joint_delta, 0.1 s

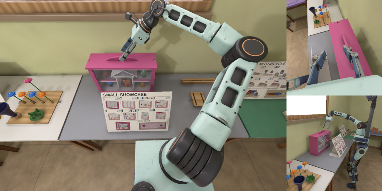R joints 41 74 99 93 129 -64 -39, 549 239 407, 4 64 -77, 100 -2 3, 70. Torso joints 406. Base. Camera -9 134 810, 56 -1 -83, -1 -100 0

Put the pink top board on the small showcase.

R511499510508519488509500 B500500500
